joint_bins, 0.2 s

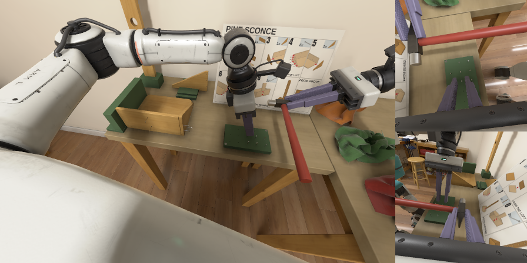R joints 74 32 -53 49 -59 96 -81, 569 -142 125, -16 85 -50, 98 18 0, 21. L joints 94 21 -90 94 97 -69 -8, 468 -43 62, 6 -37 -93, -99 -16 0, 22. Torso joints 290. Base. Head 20 52. Camera 141 26 412, 58 21 -79, 34 -94 0

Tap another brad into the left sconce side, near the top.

128 128 128 128 128 128 128 1 123 128 125 129 123 132 129 43 128 128 128 128 128 128
